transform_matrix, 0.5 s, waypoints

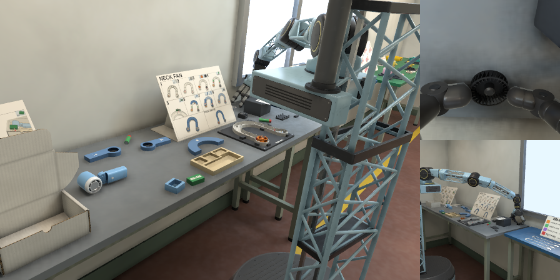R 892 -460 14, 18 10 -98, -25 97 5, 38, tips 0 -32 158, 30 117 163, 0 29 160, -30 117 163. Base. Camera -572 961 626, 72 -57 -40, -59 -80 7
matrix: -0.951 -0.248 0.185 0.892 -0.233 0.967 0.101 -0.460 -0.204 0.053 -0.978 0.014; gripper: 0.038; thumb: 0.000 -0.032 0.158; index: 0.030 0.117 0.163; middle: 0.000 0.029 0.160; ring: -0.030 0.117 0.163
base: 0.000 0.000 0.000

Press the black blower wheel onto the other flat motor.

matrix: -0.951 -0.248 0.185 0.880 -0.233 0.967 0.101 -0.447 -0.204 0.054 -0.978 0.072; gripper: 0.023; thumb: 0.000 -0.030 0.157; index: 0.030 0.111 0.168; middle: 0.000 0.026 0.159; ring: -0.030 0.114 0.165
